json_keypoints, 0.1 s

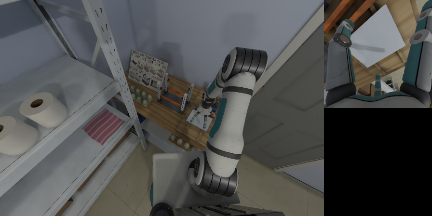R 496 -165 100, -2 -6 -100, -81 59 -2, 158, tips 0 -90 147, 112 -36 130, 53 73 147, -53 73 147, -109 -35 133. Base. Camera 14 182 952, 57 -3 -82, -6 -100 0
{"arm": {"points": [498.5, -157.2, 219.3, 567.6, -217.4, 101.3, 424.1, -111.9, 97.9], "thumb": [0.0, -89.8, 146.8], "index": [112.1, -36.4, 129.9], "middle": [52.8, 72.9, 146.7], "ring": [-53.0, 73.1, 146.8], "little": [-108.8, -35.1, 132.9]}, "base": [0.0, 0.0, 0.000]}

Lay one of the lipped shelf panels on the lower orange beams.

{"arm": {"points": [501.7, -162.8, 200.9, 572.1, -216.8, 80.7, 429.7, -110.2, 81.0], "thumb": [0.0, -90.1, 146.7], "index": [113.4, -36.7, 128.6], "middle": [52.4, 72.7, 146.9], "ring": [-52.7, 72.9, 146.9], "little": [-112.8, -36.5, 128.8]}, "base": [0.0, -0.1, 0.000]}
